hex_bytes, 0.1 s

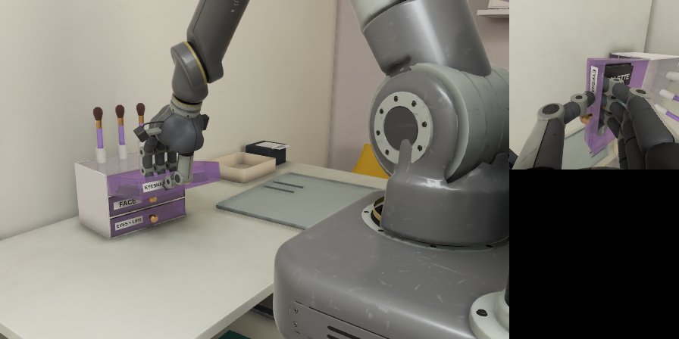R -185 286 966, -29 89 35, -62 -45 64, 0, tips 0 -11 175, 30 11 179, 0 11 178, -30 11 179. Base. Camera 460, 0 26 96, 100 -1 0

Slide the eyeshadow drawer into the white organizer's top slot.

80580881D7D77FD803FFF800800800800800800800800800800800800800800800
